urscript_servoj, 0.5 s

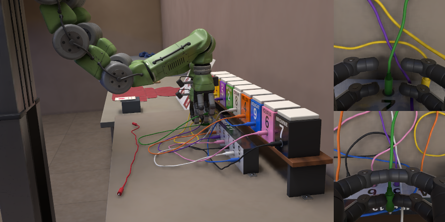R joints -13 16 19 78 120 147 44, 541 -96 120, 1 0 -100, 0 100 0, 0, tips 18 -4 130, 18 5 130, -18 11 130, -18 -11 130. L joints -13 21 11 66 138 121 61, 559 90 41, 0 0 -100, -1 100 0, 25, tips 18 20 130, 18 -20 130, -18 -20 131, -18 21 131. Torso joints 800. Base. Camera 288 -1287 447, 10 97 -24, 99 -12 -5
servoj([-0.2210, 0.2714, 0.3342, 1.3674, 2.1031, 2.5622, 0.7600]) # right
rq_move(255) # right
set_thumb([0.018, -0.004, 0.130]) # right
set_index([0.018, 0.005, 0.130]) # right
set_middle([-0.018, 0.011, 0.130]) # right
set_ring([-0.018, -0.011, 0.130]) # right
servoj([-0.2219, 0.3632, 0.1959, 1.1574, 2.4152, 2.1164, 1.0731]) # left
rq_move(205) # left
set_thumb([0.018, 0.020, 0.130]) # left
set_index([0.018, -0.020, 0.130]) # left
set_middle([-0.018, -0.020, 0.131]) # left
set_ring([-0.018, 0.021, 0.131]) # left
set_torso([0.800])
set_base([0.000, 0.000, 0.0000])

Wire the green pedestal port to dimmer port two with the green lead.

servoj([-0.2417, 0.3025, 0.3155, 1.3468, 2.1160, 2.5454, 0.7938]) # right
set_thumb([0.018, 0.015, 0.113]) # right
set_index([0.018, -0.025, 0.104]) # right
set_middle([-0.018, -0.019, 0.106]) # right
set_ring([-0.018, 0.019, 0.106]) # right
servoj([-0.2323, 0.1563, 0.3439, 1.3874, 2.2208, 2.4185, 1.1996]) # left
rq_move(209) # left
set_index([0.018, -0.020, 0.131]) # left
set_base([0.000, 0.000, 0.0001])
